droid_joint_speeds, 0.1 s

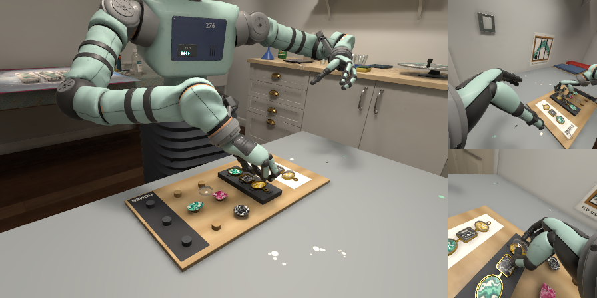R joints 51 39 -39 91 74 -65 51, 576 -80 41, -13 39 -91, 95 32 0, 9, tips 15 23 91, 15 54 92, 5 37 53. L joints 24 78 -15 124 95 -34 60, 480 199 205, 3 -80 -60, -99 5 -13, 81, tips 13 10 103, 18 -89 104, 3 -89 105. Torso joints 203. Camera 945 -399 316, -78 48 -40, 51 86 4

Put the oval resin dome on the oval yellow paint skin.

[0.01, -0.01, 0.00, -0.04, 0.00, 0.02, -0.03, 1.00, 0.000, 0.000, 0.000, 0.000, 0.000, 0.000, 0.000, 0.000, 0.000, 0.00, 0.00, 0.00, 0.00, 0.00, 0.00, 0.00, 0.00, 0.000, 0.000, 0.000, 0.000, 0.000, 0.000, 0.000, 0.000, 0.000, 0.000]
